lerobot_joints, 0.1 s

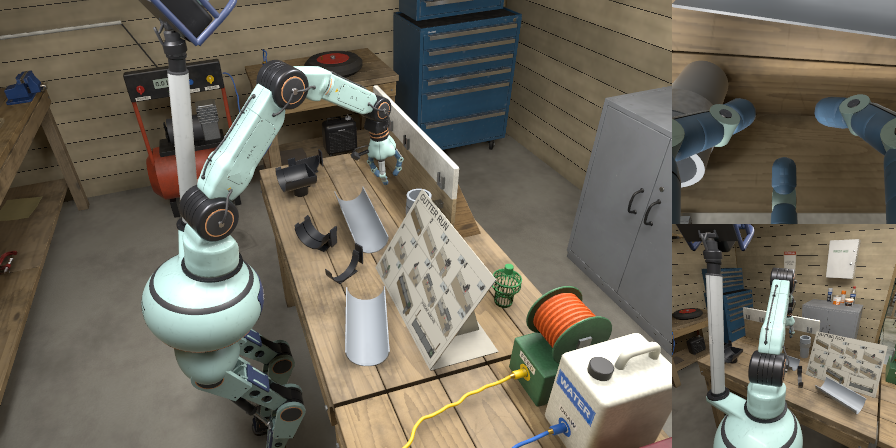R joints -23 29 86 -5 48 -40, 534 226 213, 15 5 -99, 41 91 11, 46, tips 0 -30 147, 27 16 147, -27 16 147. Torso joints 261. Base. Camera 54 -1153 1068, 17 80 -58, 96 -26 -6
{"j1.pos": -23.0, "j2.pos": 29.4, "j3.pos": 86.1, "j4.pos": -5.3, "j5.pos": 47.5, "j6.pos": -39.6, "grip.pos": 32, "thumb_x.pos": 0.0, "thumb_y.pos": -29.6, "thumb_z.pos": 146.5, "index_x.pos": 27.1, "index_y.pos": 15.8, "index_z.pos": 146.9, "middle_x.pos": -27.5, "middle_y.pos": 16.0, "middle_z.pos": 146.8, "t1.pos": 261.0, "forward.pos": 0.0, "left.pos": 0.0, "turn_left.pos": 0.0}

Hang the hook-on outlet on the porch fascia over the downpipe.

{"j1.pos": -27.0, "j2.pos": 29.3, "j3.pos": 86.6, "j4.pos": -4.2, "j5.pos": 47.9, "j6.pos": -51.8, "grip.pos": 22, "thumb_x.pos": 0.0, "thumb_y.pos": -26.6, "thumb_z.pos": 146.5, "index_x.pos": 23.1, "index_y.pos": 12.8, "index_z.pos": 146.9, "middle_x.pos": -23.5, "middle_y.pos": 13.0, "middle_z.pos": 146.9, "t1.pos": 261.0, "forward.pos": 0.0, "left.pos": 0.0, "turn_left.pos": 0.0}
